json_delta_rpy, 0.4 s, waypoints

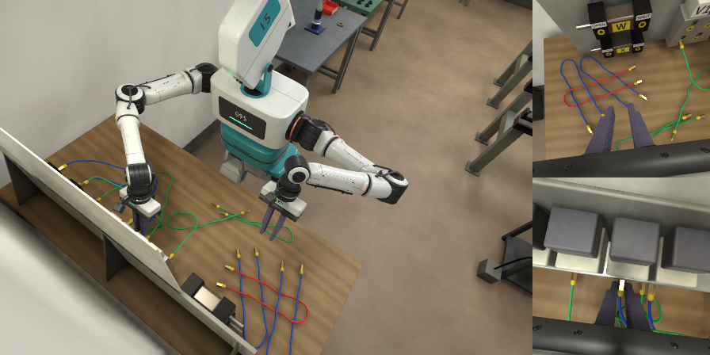R 606 -73 133, 27 0 -96, 0 -100 0, 15. L 402 300 237, 36 -1 -93, -2 -100 0, 26. Base. Camera 767 443 1095, -51 -25 -82, -56 83 9

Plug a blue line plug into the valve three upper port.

{"right": {"position": {"x": -18.0, "y": -0.4, "z": 14.1}, "rotation": {"roll": 0.0, "pitch": -0.2, "yaw": -0.1}, "grip": 0.20}, "left": {"position": {"x": 25.9, "y": -12.6, "z": -35.6}, "rotation": {"roll": 0.2, "pitch": 0.9, "yaw": -20.3}}, "base": {"forward": -0.2, "left": 0.0, "turn_left": 0.0}}
